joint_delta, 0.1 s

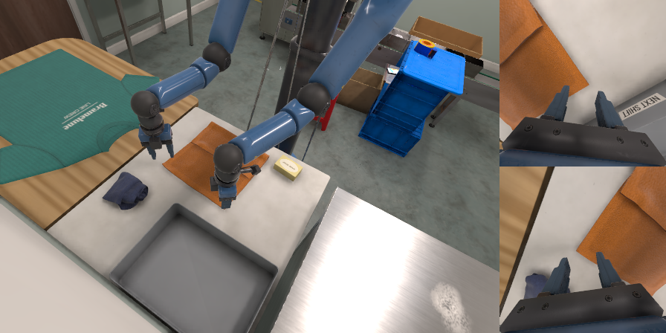R joints 4 21 75 2 -98 -44, 553 -240 72, -4 5 -100, -64 76 6, 50. L joints -18 31 58 3 -92 -32, 576 37 72, -5 -4 -100, 76 64 -7, 50. Torso joints 762. Base. Camera 932 242 800, -56 -22 -80, -50 86 11

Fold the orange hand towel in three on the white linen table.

R501498463500539498488 L499504451497549499489 B500500500
